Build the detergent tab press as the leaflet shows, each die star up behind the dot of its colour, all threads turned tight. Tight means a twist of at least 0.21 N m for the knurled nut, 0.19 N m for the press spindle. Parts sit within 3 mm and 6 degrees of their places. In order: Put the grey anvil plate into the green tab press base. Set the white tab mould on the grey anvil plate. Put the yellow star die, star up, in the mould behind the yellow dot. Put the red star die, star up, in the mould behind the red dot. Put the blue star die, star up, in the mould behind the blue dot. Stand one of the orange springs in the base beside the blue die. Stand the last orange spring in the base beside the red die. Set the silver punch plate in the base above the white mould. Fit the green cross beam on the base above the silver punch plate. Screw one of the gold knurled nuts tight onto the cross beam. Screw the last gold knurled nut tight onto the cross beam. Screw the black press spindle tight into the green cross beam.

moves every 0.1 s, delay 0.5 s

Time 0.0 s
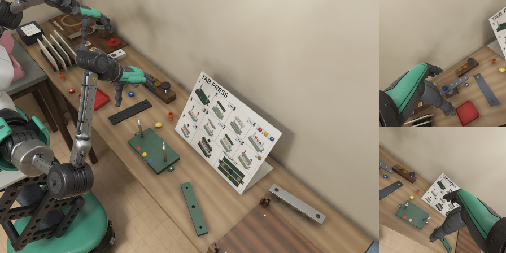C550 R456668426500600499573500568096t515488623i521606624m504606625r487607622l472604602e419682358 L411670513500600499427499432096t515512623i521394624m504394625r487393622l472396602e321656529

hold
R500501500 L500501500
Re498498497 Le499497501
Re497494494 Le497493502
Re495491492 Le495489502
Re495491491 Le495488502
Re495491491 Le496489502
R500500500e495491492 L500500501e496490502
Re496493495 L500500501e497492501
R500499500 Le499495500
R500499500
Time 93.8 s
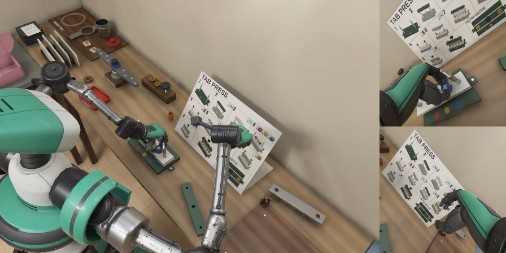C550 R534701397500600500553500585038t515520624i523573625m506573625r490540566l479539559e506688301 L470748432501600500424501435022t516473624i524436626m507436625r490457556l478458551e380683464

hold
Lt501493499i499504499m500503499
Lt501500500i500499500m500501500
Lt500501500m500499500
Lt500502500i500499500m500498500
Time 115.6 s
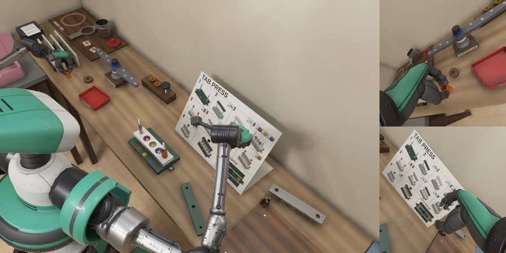C550 R534701397500600500553500585038t515520624i523573625m506573625r490540566l479539559e506688301 L356738538499600501439500420015t515470624i524443626m507438625r490458556l478458551e296689448

L541488465499503499500e507494508
L540489465499503500500e511495511
L541489466500503500500e514494513
L541489466500503500500
L540489465
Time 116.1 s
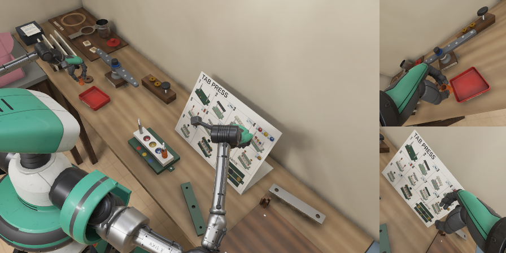C550 R534701398500600500553500585038t515520624i523573625m506573625r490540566l479539559e506688301 L378731519499600501436500423015t515470624i524443626m507438625r490458556l478458551e297688449

L540489465499502500500
L541489465499503500500
L541489465500503500500e529487517
L541488465500503499500
L541488465500503499500
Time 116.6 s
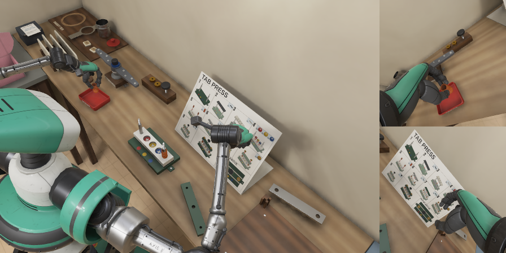C550 R534701398500600500553500585038t515520624i523573625m506573625r490540566l479539559e506688301 L400726500499600500432500427015t515470624i524443626m507438625r490458556l478458551e305684456

L541489465500503500500
L541489466500503500500e543485512
L541490466e543484508
L540491465500502500500e547485505
L538494466500503500500e544490503
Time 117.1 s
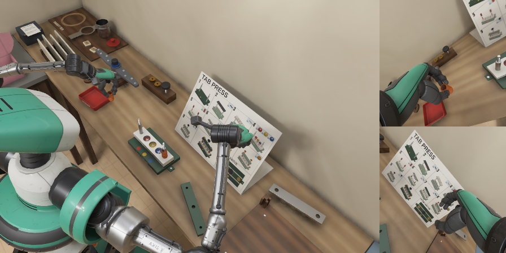C550 R534701398500600500553500585038t515520624i523573625m506573625r490540566l479539559e506688301 L422719481500600500429500430015t515470624i524443626m507438625r490458556l478458551e322678465

L529501475e532494501
L517509486500501499500
L507507495
hold
L499500500
